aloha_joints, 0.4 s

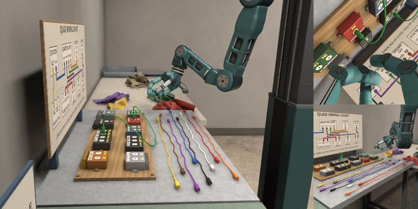R joints 50 9 109 19 -110 -72, 439 -190 1024, 76 38 -52, 44 29 85, 15, tips 0 15 130, 14 8 152, -14 8 152. Torso joints 811. Base. Camera 551 1150 1310, -10 -97 -24, -100 9 3
[0.875, 0.157, 1.897, 0.325, -1.918, -1.251, 0.10, 0.000, 0.015, 0.130, 0.014, 0.008, 0.152, -0.014, 0.008, 0.152, 0.811, 0.000, 0.000, 0.000]

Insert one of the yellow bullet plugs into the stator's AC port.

[0.781, 0.260, 1.849, -0.036, -1.967, -1.541, 0.10, 0.000, 0.015, 0.130, 0.015, 0.008, 0.152, -0.013, 0.008, 0.152, 0.811, 0.000, 0.000, 0.000]
